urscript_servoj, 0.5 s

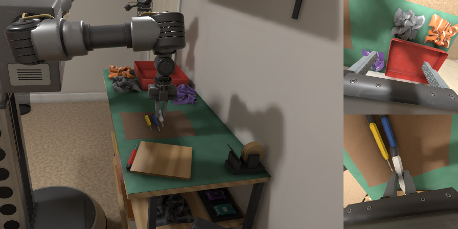R joints 100 13 -113 101 -68 6 -86, 498 -106 81, 0 0 -100, 99 -12 0, 16. L joints -42 139 45 101 -74 32 141, 506 381 297, 0 0 -100, 0 100 0, 110. Torso joints 674. Base. Camera 212 -1134 608, 28 85 -44, 96 -27 8
servoj([1.7382, 0.2318, -1.9646, 1.7652, -1.1932, 0.0966, -1.5051]) # right
rq_move(217) # right
servoj([-0.7258, 2.4334, 0.7812, 1.7698, -1.2860, 0.5601, 2.4629]) # left
rq_move(0) # left
set_torso([0.674])
set_base([0.000, 0.000, 0.0000])

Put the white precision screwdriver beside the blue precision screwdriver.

servoj([1.6850, 0.0320, -1.9491, 1.6467, -1.1898, 0.0917, -1.5007]) # right
rq_move(254) # right
servoj([-0.7259, 2.4351, 0.7824, 1.7701, -1.2860, 0.5608, 2.4648]) # left
set_base([0.000, 0.000, 0.0002])
